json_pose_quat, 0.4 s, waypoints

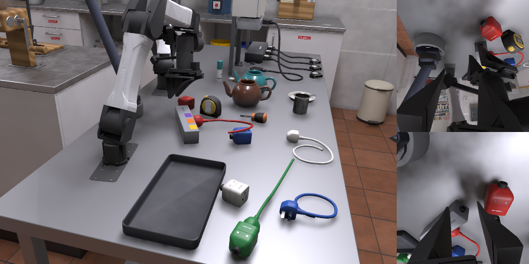R 148 46 70, 5 -20 -98, 31 93 -18, 48. L 97 138 171, 10 -64 -76, 99 -5 16, 59. Camera 370 -1062 488, -10 89 -45, 99 13 3
{"right": {"position": [0.148, 0.046, 0.070], "rotation": [0.039, 0.156, 0.982, -0.098], "gripper": 0.048}, "left": {"position": [0.097, 0.138, 0.171], "rotation": [0.289, 0.698, 0.626, -0.191], "gripper": 0.059}}

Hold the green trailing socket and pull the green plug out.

{"right": {"position": [0.148, 0.047, 0.071], "rotation": [0.039, 0.156, 0.982, -0.100], "gripper": 0.060}, "left": {"position": [0.099, 0.140, 0.173], "rotation": [0.294, 0.699, 0.625, -0.188], "gripper": 0.062}}
